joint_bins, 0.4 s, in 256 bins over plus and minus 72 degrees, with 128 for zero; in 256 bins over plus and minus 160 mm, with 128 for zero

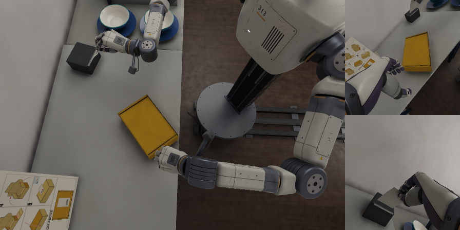R joints 37 49 -55 107 -29 -97 90, 601 -403 973, 49 -58 -65, 43 -49 76, 0, tips 15 41 123, 20 52 125, 5 53 125, -12 48 121, -27 49 109. L joints 61 38 -51 88 79 -78 -15, 590 154 971, -13 2 -99, -55 83 9, 59, tips 15 -10 125, 21 -84 125, 4 -84 126, -13 -85 122, -27 -84 111. Torso joints 708. Base. Camera 662 229 1728, -19 -26 -95, -83 55 1

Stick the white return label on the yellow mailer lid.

135 121 125 139 141 132 113 0 128 128 128 128 128 128 128 128 128 128 128 128 128 128 128 128 128 128 128 128 128 128 158 128 128 128 128 128 128 128 128 128 128 128 128 128 128 128 128 128 128 128
